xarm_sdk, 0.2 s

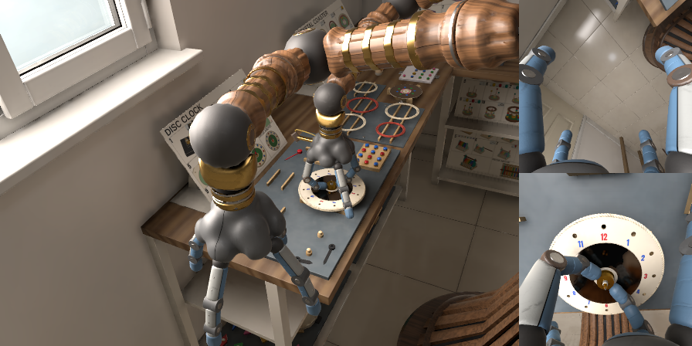R 536 -19 41, 1 0 -100, -76 -65 0, 26, tips 0 -23 163, 145 0 159, 0 23 163, -146 0 157. L 446 550 291, 0 0 -100, 0 -100 0, 195, tips 0 110 179, 110 0 179, 0 -110 179, -110 0 179. Camera 141 940 867, 45 -67 -59, -87 -48 -11
right.set_servo_cartesian([535.5, -19.3, 41.4, -179.8, -0.3, -49.5])
right.set_gripper_position(114)
right.move_thumb(0.0, -22.6, 162.9)
right.move_index(144.5, 0.0, 158.9)
right.move_middle(-0.2, 23.2, 162.8)
right.move_ring(-146.3, -0.2, 157.3)
left.set_servo_cartesian([445.8, 550.0, 290.7, -180.0, 0.1, 0.0])
left.set_gripper_position(850)
left.move_thumb(0.0, 109.7, 178.8)
left.move_index(109.8, 0.0, 178.8)
left.move_middle(0.0, -109.8, 178.8)
left.move_ring(-109.8, 0.0, 178.8)

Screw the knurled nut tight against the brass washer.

right.set_servo_cartesian([535.2, -18.7, 41.3, -179.9, -0.2, -33.0])
right.set_gripper_position(89)
right.move_thumb(0.0, -20.1, 162.8)
right.move_index(146.3, 0.0, 157.2)
right.move_middle(-0.2, 20.3, 162.6)
right.move_ring(-145.7, -0.2, 158.2)
left.set_servo_cartesian([445.7, 550.1, 290.7, -180.0, 0.0, 0.0])
